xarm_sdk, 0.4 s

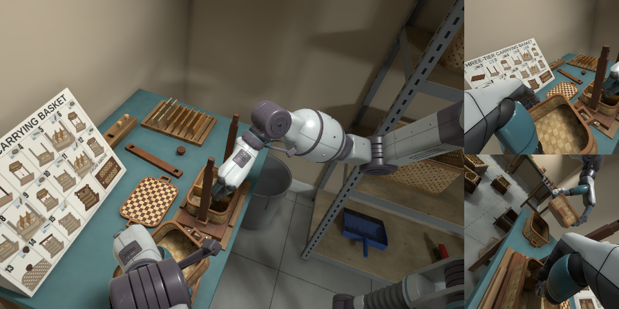R 581 -98 96, 31 3 -95, 23 97 11, 0, tips 22 45 154, 25 64 155, 9 56 79. L 628 181 185, -15 -31 -94, -90 44 0, 119, tips 23 24 147, 30 -117 154, 6 -115 154. Base. Camera 487 456 795, 10 -71 -69, -95 -28 15
right.set_servo_cartesian([580.9, -97.9, 95.6, 173.6, 17.1, 164.9])
right.set_gripper_position(0)
right.move_thumb(21.5, 45.4, 153.6)
right.move_index(25.1, 64.0, 154.8)
right.move_middle(8.6, 56.0, 78.6)
left.set_servo_cartesian([628.0, 181.3, 185.3, -180.0, -20.4, -116.4])
left.set_gripper_position(850)
left.move_thumb(23.2, 23.8, 147.3)
left.move_index(29.6, -117.0, 154.3)
left.move_middle(5.8, -115.1, 154.5)
base.move(0.0, 0.0, 0.0)

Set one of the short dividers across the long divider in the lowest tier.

right.set_servo_cartesian([580.8, -97.9, 79.3, 173.6, 17.1, 164.9])
right.move_thumb(23.8, 57.7, 149.8)
right.move_index(25.1, 60.8, 152.7)
right.move_middle(8.6, 56.0, 78.5)
left.set_servo_cartesian([627.9, 181.3, 185.7, -180.0, -20.4, -116.4])
left.set_gripper_position(748)
left.move_thumb(21.2, 19.2, 148.7)
left.move_index(30.2, -115.5, 154.5)
left.move_middle(5.6, -102.4, 153.5)
base.move(-0.1, 0.0, 0.0)
